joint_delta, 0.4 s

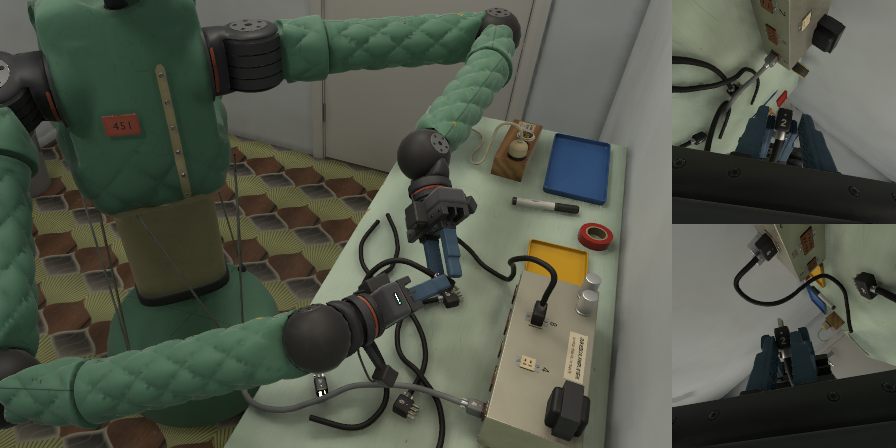R joints 64 9 -63 90 -65 42 70, 722 342 149, -20 97 -12, -45 -20 -87, 15. L joints 95 83 -96 134 36 -41 -10, 708 366 151, 88 -24 -41, 45 20 87, 34. Torso joints 497. Camera 1188 -7 771, -69 28 -66, 37 93 1

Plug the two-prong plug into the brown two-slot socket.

R500500500500500500501485 L500500500500500500500466
